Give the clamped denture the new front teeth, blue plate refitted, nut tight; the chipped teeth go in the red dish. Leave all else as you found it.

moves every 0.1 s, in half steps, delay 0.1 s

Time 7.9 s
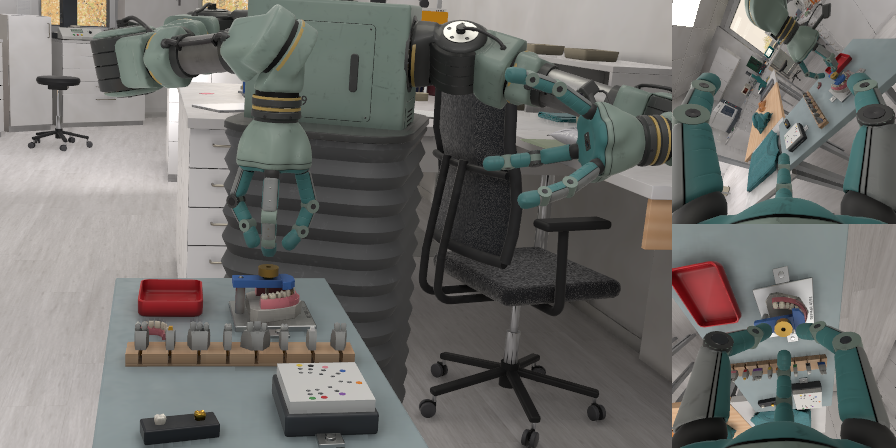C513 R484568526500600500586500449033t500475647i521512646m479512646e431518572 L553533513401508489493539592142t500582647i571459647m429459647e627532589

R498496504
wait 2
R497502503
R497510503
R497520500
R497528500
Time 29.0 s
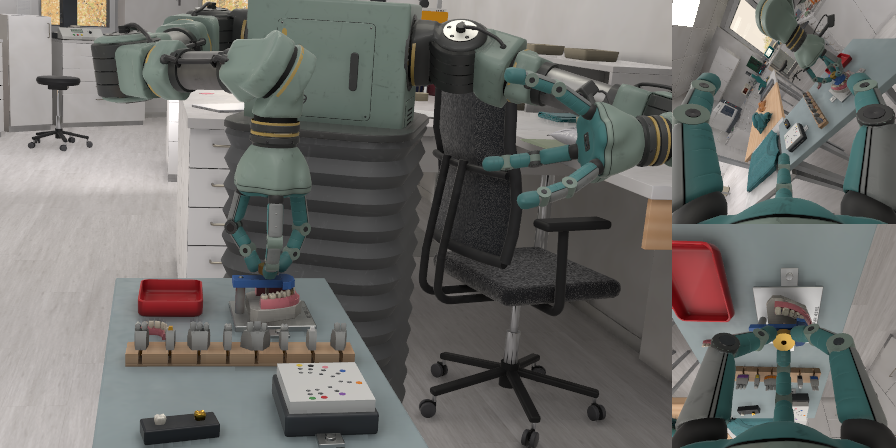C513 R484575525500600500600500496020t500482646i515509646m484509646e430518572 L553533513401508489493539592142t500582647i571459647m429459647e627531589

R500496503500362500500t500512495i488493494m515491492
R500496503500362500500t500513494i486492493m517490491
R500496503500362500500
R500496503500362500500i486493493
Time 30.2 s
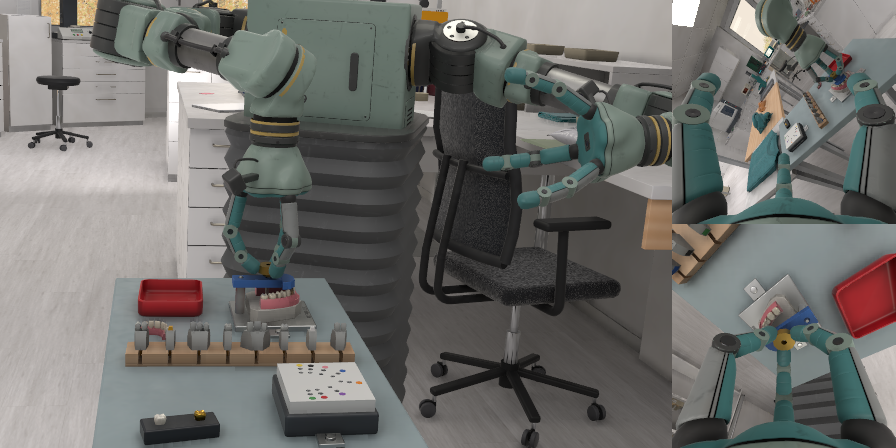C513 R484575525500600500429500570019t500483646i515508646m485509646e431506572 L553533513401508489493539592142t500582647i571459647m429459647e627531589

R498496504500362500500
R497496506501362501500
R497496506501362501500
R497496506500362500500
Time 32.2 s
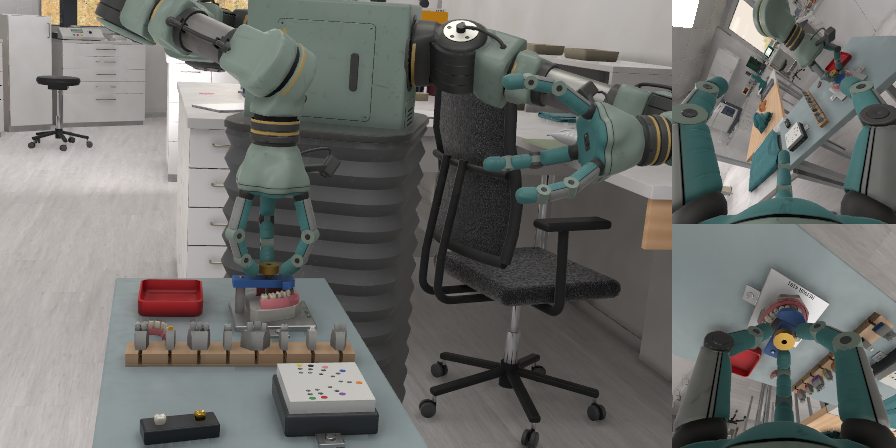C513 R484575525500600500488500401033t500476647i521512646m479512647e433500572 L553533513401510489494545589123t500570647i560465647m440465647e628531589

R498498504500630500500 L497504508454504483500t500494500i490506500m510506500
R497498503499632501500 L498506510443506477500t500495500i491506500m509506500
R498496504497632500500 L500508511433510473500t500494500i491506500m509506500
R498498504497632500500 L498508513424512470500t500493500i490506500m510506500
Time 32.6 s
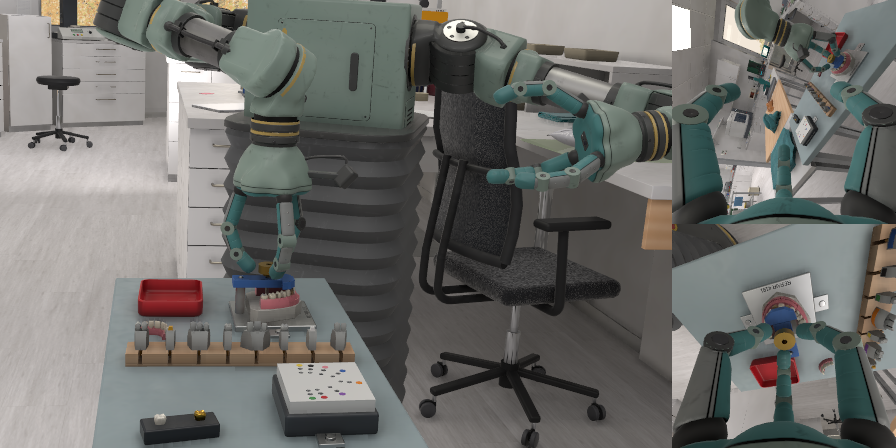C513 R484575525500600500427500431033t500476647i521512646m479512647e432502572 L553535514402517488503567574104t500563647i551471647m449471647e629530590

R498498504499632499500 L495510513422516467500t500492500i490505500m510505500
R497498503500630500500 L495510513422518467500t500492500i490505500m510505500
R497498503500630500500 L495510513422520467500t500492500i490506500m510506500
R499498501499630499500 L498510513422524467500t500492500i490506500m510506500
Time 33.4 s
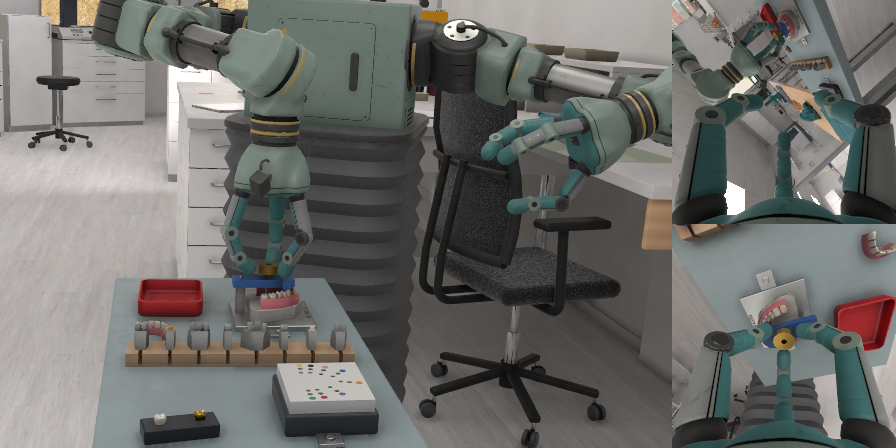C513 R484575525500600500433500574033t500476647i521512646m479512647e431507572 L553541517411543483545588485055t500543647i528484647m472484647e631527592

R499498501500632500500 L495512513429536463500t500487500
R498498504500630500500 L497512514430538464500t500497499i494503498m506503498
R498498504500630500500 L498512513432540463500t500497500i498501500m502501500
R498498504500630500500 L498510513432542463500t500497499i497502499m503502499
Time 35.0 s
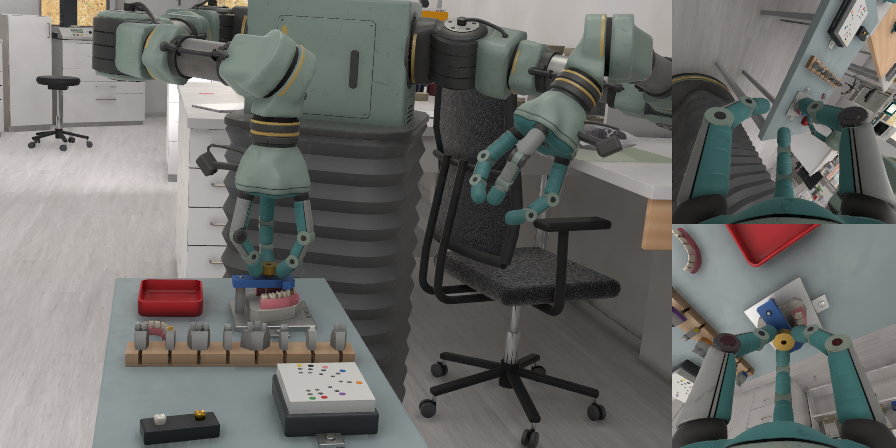C513 R484575525500600500562500578020t500482647i515509647m484508647e430512572 L553552524448582474467453418038t500528647i523487647m477487647e629521589

R498494504500368500500t500513494i486491492m518493491 L495510513460566455500
R498496504501368501500t500514493i485490491m519492490 L495510513463566455500
R498496504500368500500 L495512513466568455500
R498496504500370500500 L495512513467568454500
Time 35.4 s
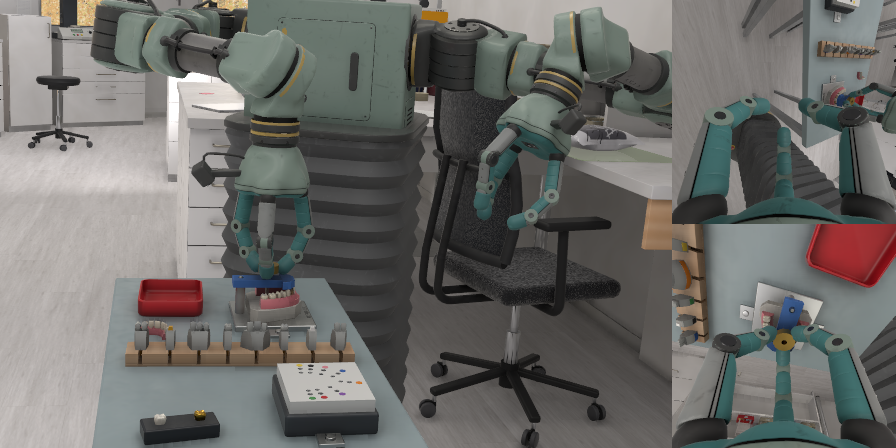C513 R484575525500600500488500599019t500482647i515509646m484508647e431508572 L553555525461588472426452452038t500528647i523487647m477487647e627520586

R498496504500370500500 L495512513470570454500
R498496504500368500500 L495512513473570454500
R497494503500368500500 L495512513477572453500
R497496503500368500500e506494500 L495512513479572451500
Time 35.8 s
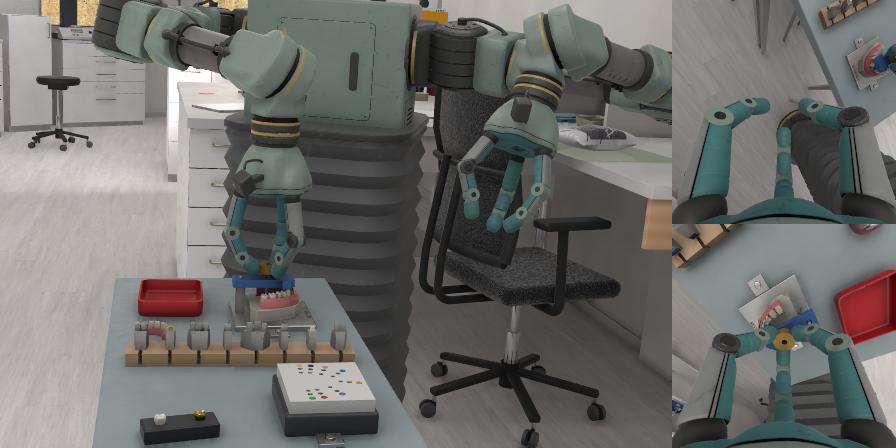C513 R484575525500600500421500561019t500483646i516509647m485508647e431505572 L553558527474592470404471496038t500528647i523487647m477487647e625517582

R497496503500370500500 L495512513481574451500
R497496503500370500500 L495512513483572453500
R497494503500368500500 L495512513487568454500
R497494503500368500500 L495510513490562457500
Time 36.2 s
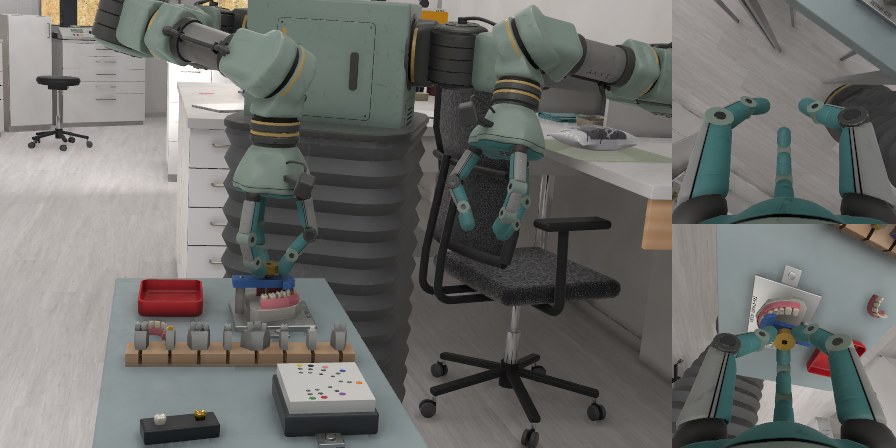C513 R484575525500600500401500486019t500483646i516509647m485508647e432503572 L552560529487594468409502541038t500528647i523487647m477487647e622514578

R497496503500368500500 L496508510494554464500
R498496504500370500500 L497506508496544470500
R498496504500370500500 L498504507496532479500
R498494504500368500500 L498502507499522484500
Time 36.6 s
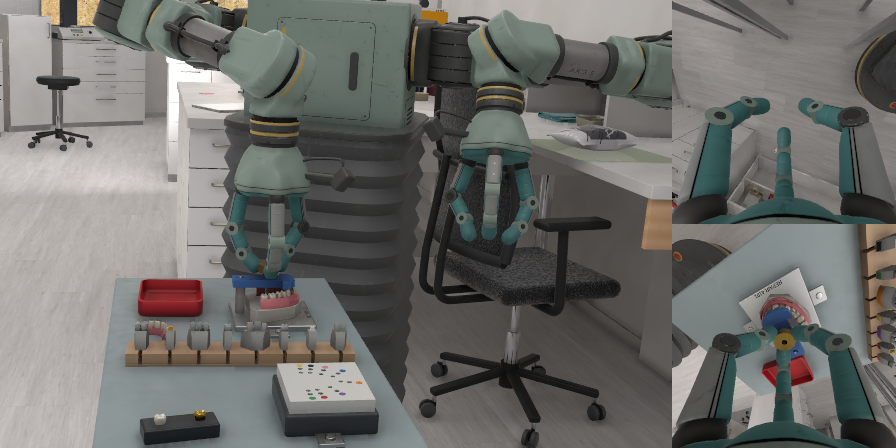C513 R484575525500600500449500414019t500483646i516509647m485508647e432501572 L552562530498594467430523568038t500528647i523487647m477487647e619512575

R500496503500368500500 L497500506500512492500
R498496504500372500500
R498494504500408500500t500513494i483490490m518492491
R498486504
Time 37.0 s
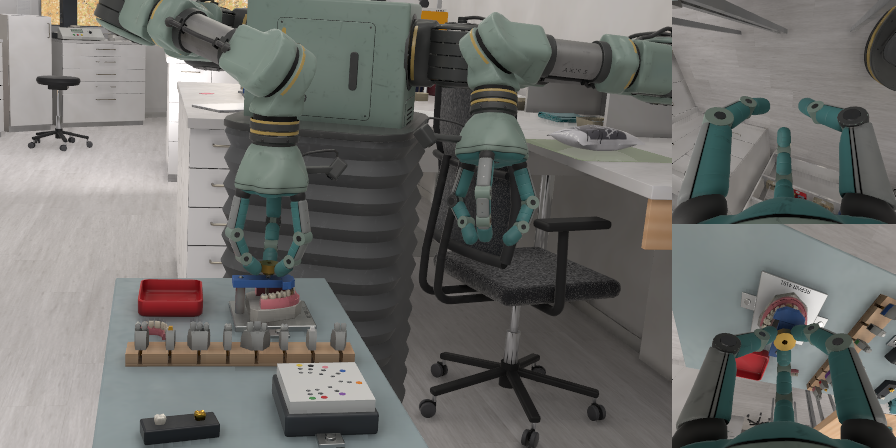C513 R484575525500600500515500401019t500483646i516509647m485509647e433499572 L552563530500594467435525572038t500528647i523487647m477487647e618511575

R500474503
R500464503 L500496503
R498460504
R498466504500500500500t500509496i487493493m512494494
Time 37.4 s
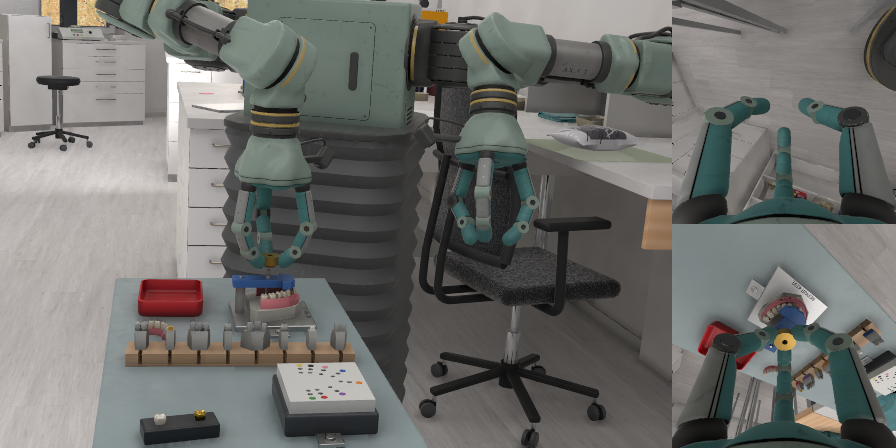C513 R484571525500600500527500404019t500483646i516509647m486509647e433496573 L552563530500594467435525572038t500528647i523487647m477487647e618511575

R497476503
hold
hold
hold
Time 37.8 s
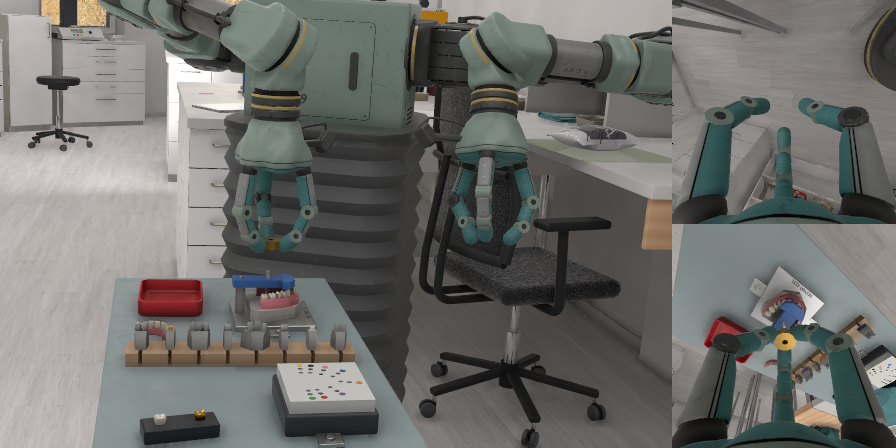C513 R484567525500600500527500404020t500483646i516509647m485509647e433494573 L552563530500594467435525572038t500528647i523487647m477487647e618511575

hold
hold
L497496506
L497494506
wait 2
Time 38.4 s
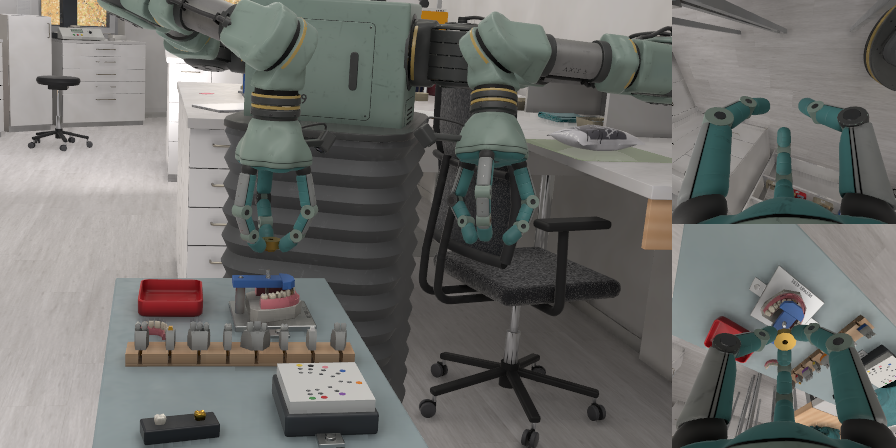C513 R484567525500600500527500404020t500483646i516509647m485509647e433494573 L552563531500594467435525572038t500528647i523487647m477487647e618511575

hold
R497496511500510500500 L497496503
R492494521500524500500
R488490536500544500500i486493492e472502505
R483488549500562500500
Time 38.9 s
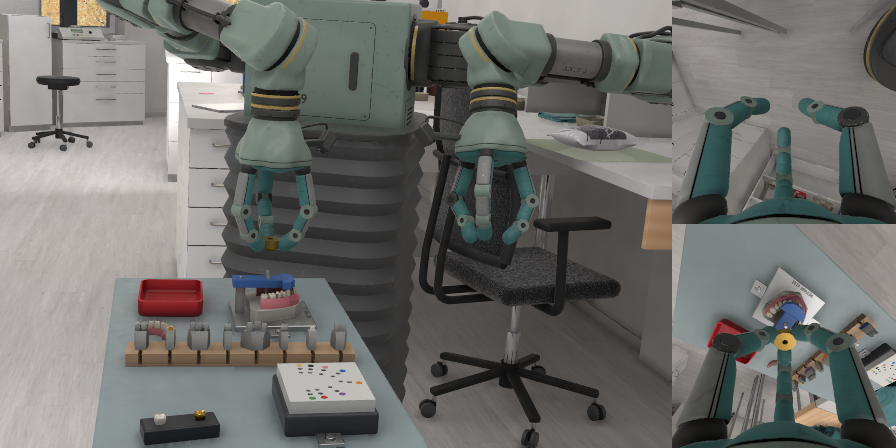C513 R483567527500600500519500402020t500483646i516509647m485509647e431493574 L552562530500594467435525572038t500528647i523487647m477487647e618511575

R480492560500576500500
R479498565500582500500
R477504566499584499500
R477512566500584500500t500510496i484493492m514492493
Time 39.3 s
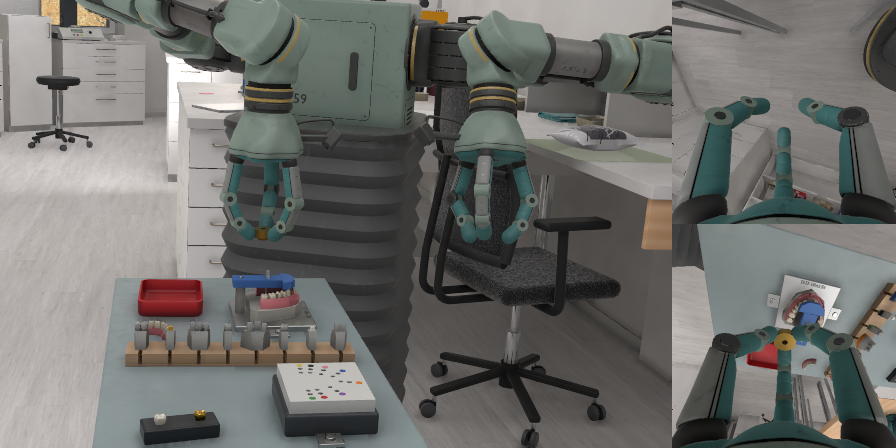C513 R480566537500600500474500403020t500483646i516509646m485509647e422493576 L552562531500594467435525572038t500528647i523487647m477487647e618511575

R479526565500582500500t500511495i483492491m515491492
R480540560500580500500t500513494i481491490m517491491
R482558556500574500500i482490490
R483570552500568500500
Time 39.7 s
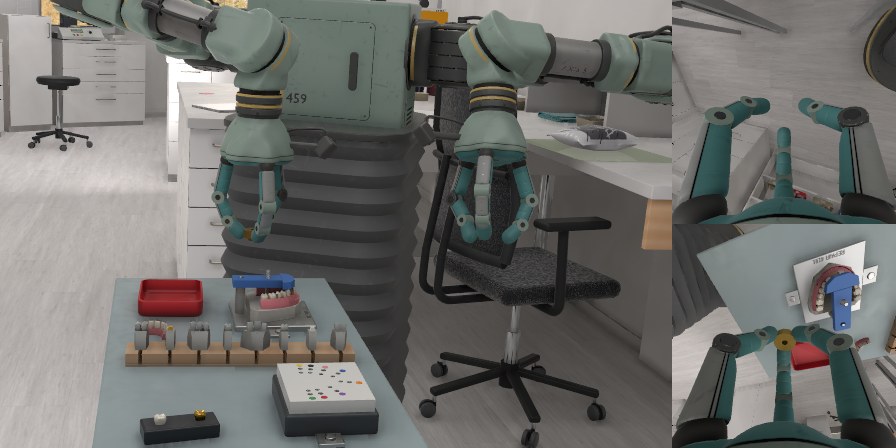C513 R476573549500600500428500431019t500483646i515510646m485508647e414498578 L552562531500594467435525572038t500528647i523487647m477487647e618511575

R485574545500556500500
R488570536500544500500
R492556524500528500500
R495542513499516499500t500509496i486492493m514493494
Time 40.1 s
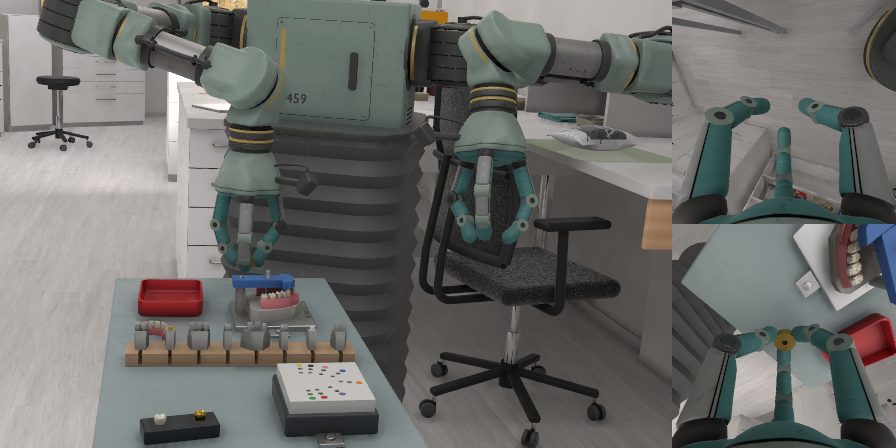C513 R474585554499600500412499453019t500483646i515509646m485509647e411507578 L552562531500594467435525572038t500528647i523487647m477487647e618511575

R497524506t500503499i495497498m505498498
R498512504t500499500i501500500m499500500 L496496504
Rt500498500i502501500m498501500 L483494502
Rt500497500i503502500m497501500 L465490501503500500500
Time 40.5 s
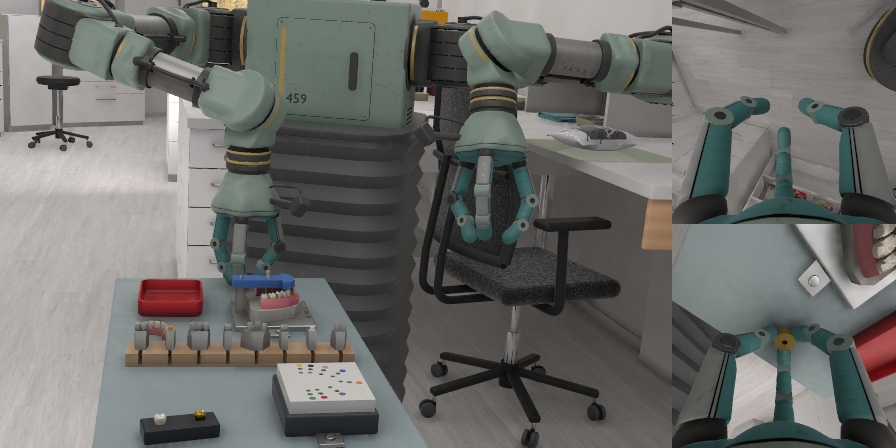C513 R474589555500600499410500457022t500482647i517510647m484509647e410510578 L552562531500594467435525572038t500528647i523487647m477487647e618511574

R499490501t500496500i503502500m496502500 L434484497508500500500
R497482503t500495500i504502500m495503499 L407480495514500500500
R496466504497508500500i502501500 L386480493518500499500
R493458507493518498500m498501500 L376482494518500499500
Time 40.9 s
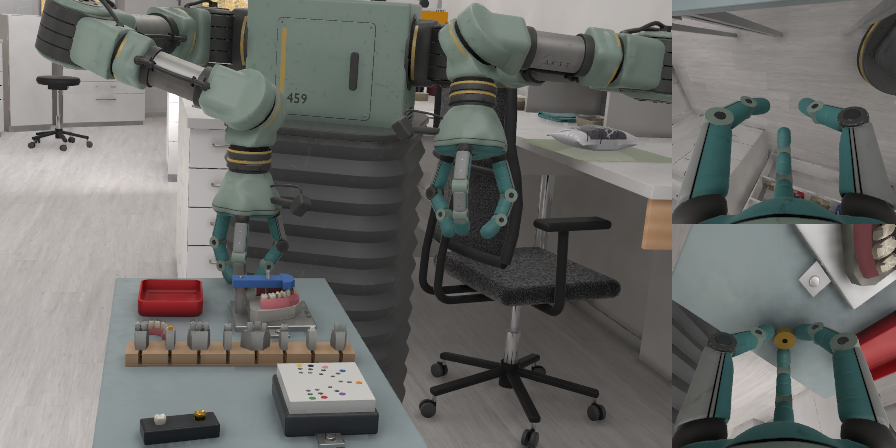C513 R474588555500600499410500457031t500477647i520512647m480511647e410509578 L540560530499596472435521573038t500528647i523487647m477487647e605508564

R490454512486536494500m500501500 L373488494518500499500
R488456520480552491500 L373494494518500499500
R487460524476564487500 L376502494518500499500
R485464525474572484500e454514524 L383512496517502500500
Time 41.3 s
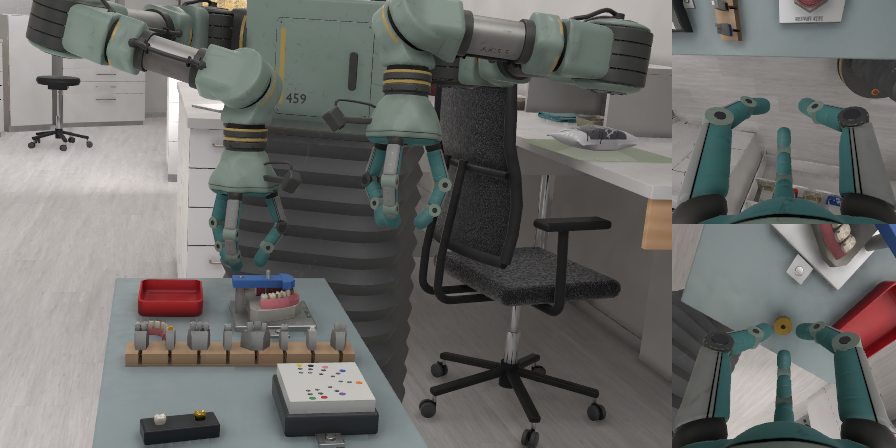C513 R472580557503599488401501484033t500476647i521512647m479513647e404506581 L515559528500599486435511575038t500528647i523487647m477487647e583506553

R484466524474572481500 L394526496514502500500
R485470522475568480500 L405540496514500500500
R488474517479554481500 L415546495514500500500
R493482513486538486500 L424546495511500500500
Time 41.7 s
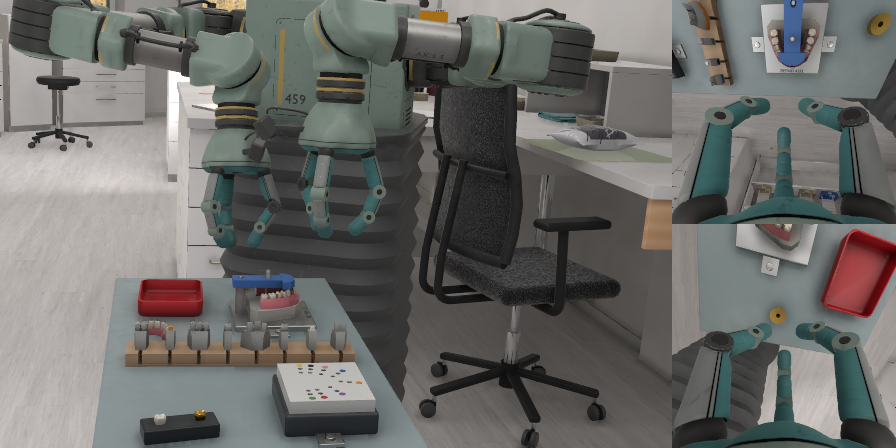C513 R470575560506596473403511520033t500476647i521512647m479513647e397509585 L499564527501600494435505576038t500528647i523487647m477487647e565510549

R497488508492520491500 L441538496507500502500
R500494506497508497500 L458526499504500502500
L479514501
hold
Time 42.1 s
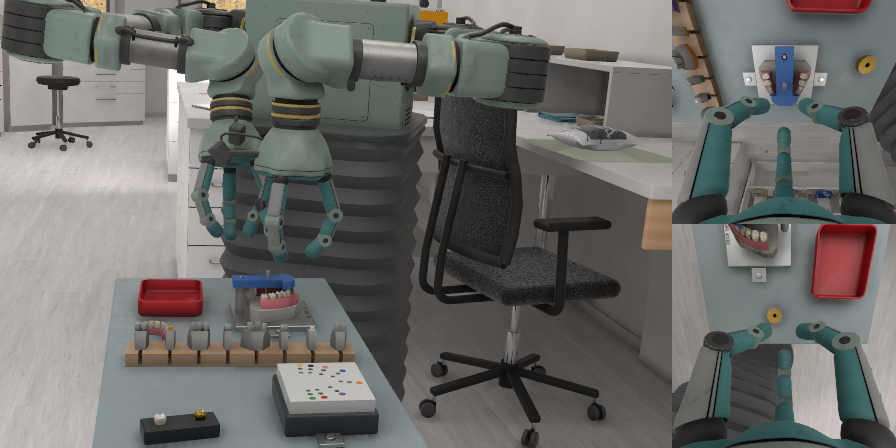C513 R469573561507594468407518532033t500476647i521512647m479513647e396509586 L489571526500600499435501576038t500528647i523487647m477487647e556514548

hold
L501496501500500500500
hold
hold
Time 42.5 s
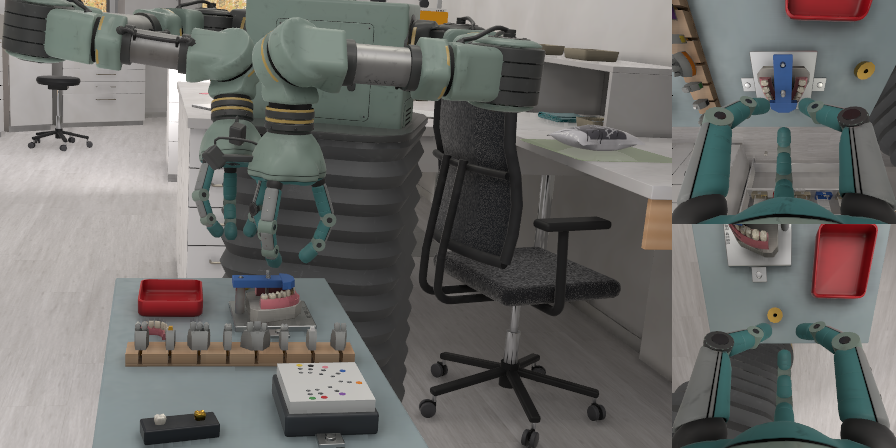C513 R469573561507594468407517532033t500476647i521512647m479513647e396509586 L488571526500600500435500576038t500528647i523487647m477487647e555514548

hold
hold
L503498503
R504498502 L504498502
hold
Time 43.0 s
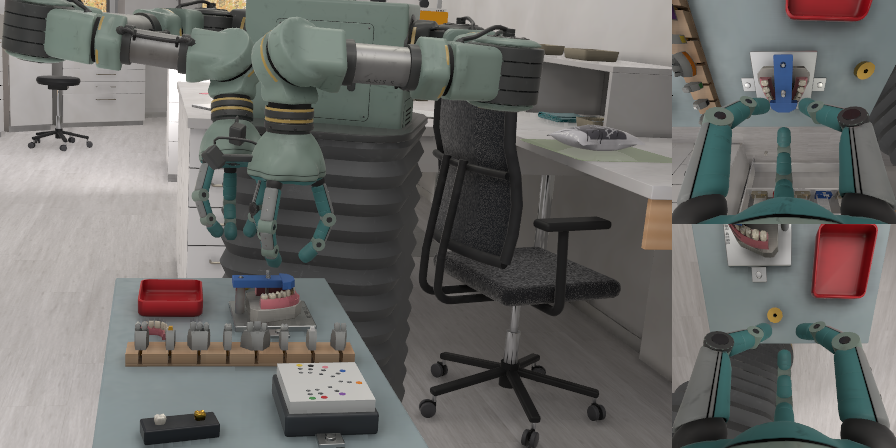C513 R469573561507594468407517532033t500476647i521512647m479513647e396509586 L488571526500600500435500576038t500528647i523487647m477487647e556514548

hold
hold
R500498503500510497500t500505500i497498500m504497500 L501502501
R500496503502522493500i496497500 L503510503
R501496501503540486500t500505500m504497500 L503522503
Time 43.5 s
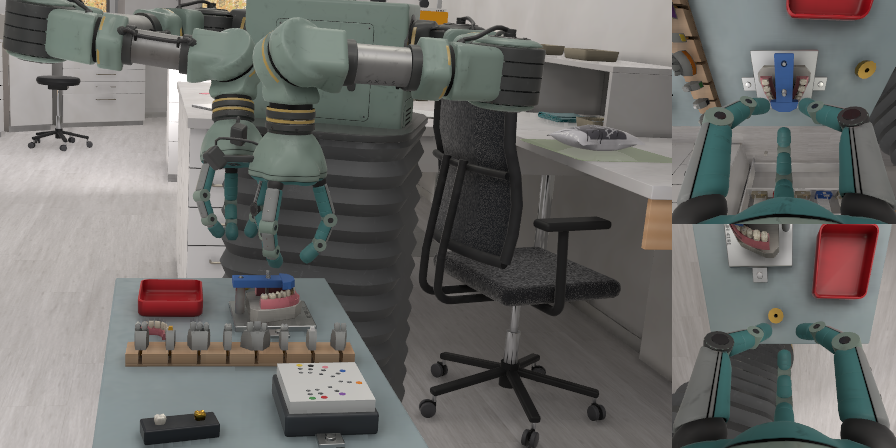C513 R469573561507595468409519537027t500479647i519511647m481511647e396510586 L489572526500600500435500576038t500528647i523487647m477487647e556514548

R501496501503556480500t500505500i496497500m505497500 L503530503500498500500
R501498501505568476500t500504500i496498500m505497500 L503530503
R500498503505574476500t500503498i496498498m504498498 L501526501t500496500i496502500m504502500
R501498501506576475500t500502500i497499500m502499500 L501518501t500495500
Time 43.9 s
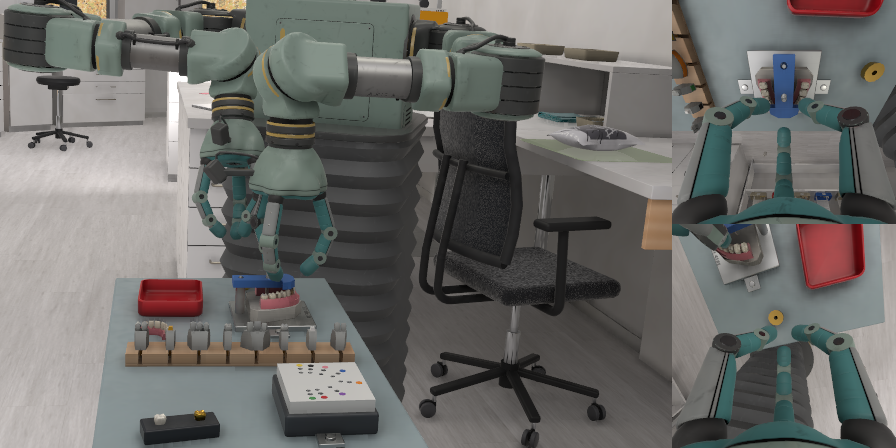C513 R469573561507595468427527563018t500484647i515509647m486508647e396515586 L489577526500600500435500576038t500528647i523487647m477487647e556517548

R501498501505578473500t500504499i496498498m505497498 L500512503t500495500i495503500m504503500
R501498501505578473500t500507498i492495496m509495496 Lt500495500i495503500m505503500
R500498503503578475500t500499500i501500500m499500500 Lt500495500i495503500
R501498501503576475500t500497501i502501502 Lt500495500i495503500m505503500
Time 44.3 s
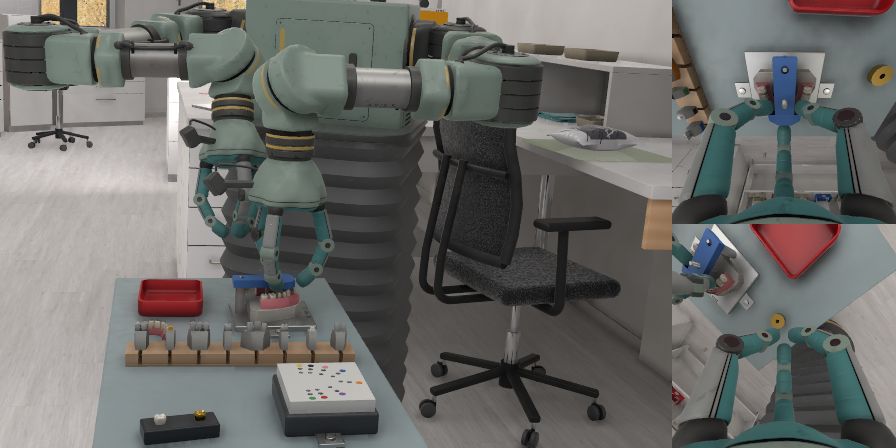C513 R469573561507595468475533591005t500489645i509505644m492505644e396521586 L489579526500600500435500576025t500521647i518490647m482490647e556519548

R503498503505576473500 Lt500499500i498501500m501501500
R503498503505576473500e503528503 L503494503t500496498i493504497m506504497
R501498501506578475500m499501501e501518501 L501490501t500491496i488507494m511506494
R501498501506578475500e500502500 L501482501t500488494i485509491m515508492e497500500
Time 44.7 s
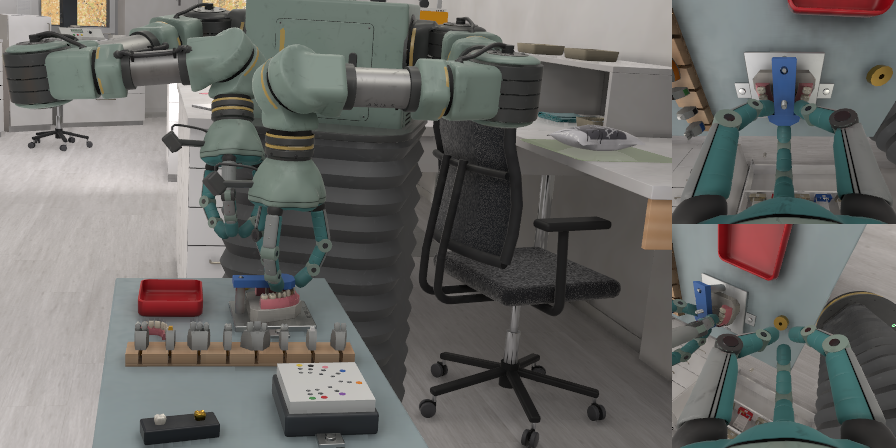C513 R469573561507594468518530593014t500485646i513507647m487507646e397526586 L489579526500600500435500576024t500521647i517490647m483491647e556518548

R501496501505578473500 L501474501m513507493
R501496504505576473500e501502501 L501470504i486508492
R500498503505576473500e497502503 L501466504t500493497i491505495m509505496
R500498503506576475500e500496500 L501468504
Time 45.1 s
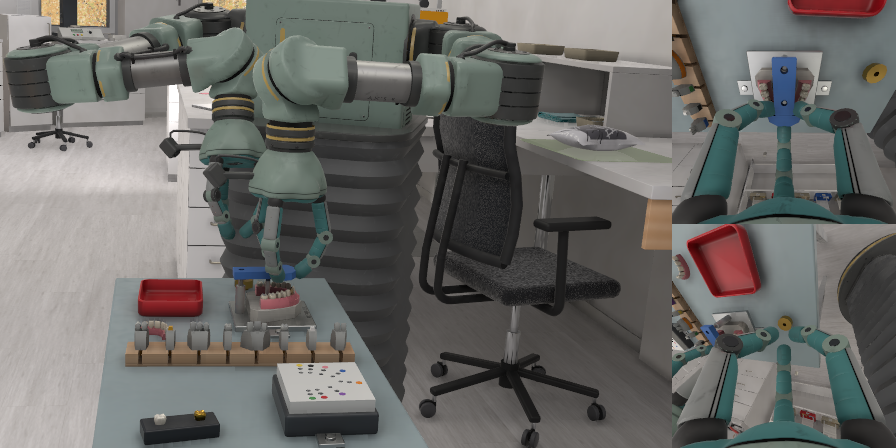C513 R469573561507594468563521575015t500485646i513507647m486508647e397527587 L489575526500600500435500576022t500519646i516491646m484491646e556516548

R500498503506578475500e500502500 L501474501
R501496501505578473500e499504501 L501484501i490506495
R501496501505578473500e499500501 L501492501
R501498501505574473500
